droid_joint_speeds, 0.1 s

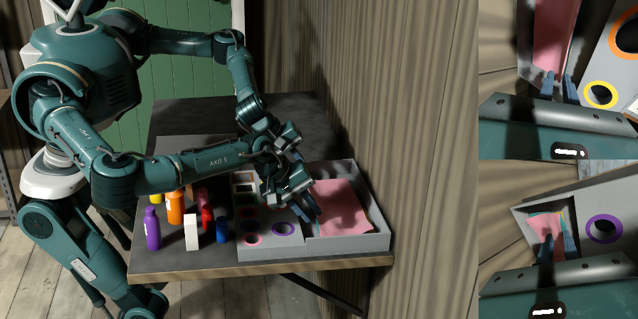R joints 80 49 -88 93 61 -56 -49, 608 -228 890, 56 13 -82, -80 -17 -58, 20. L joints 88 0 -101 75 -124 79 4, 574 -43 890, 56 12 -82, -80 -18 -57, 18. Torso joints 355. Base. Camera 620 -1238 1608, -14 85 -50, 99 15 -3

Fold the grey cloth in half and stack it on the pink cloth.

[0.34, 0.04, 0.01, 0.01, 0.57, -0.39, -0.25, 0.77, 0.20, 0.02, 0.27, 0.01, 0.45, 0.27, -0.26, 0.77, -0.024, 0.000, 0.000, 0.00]
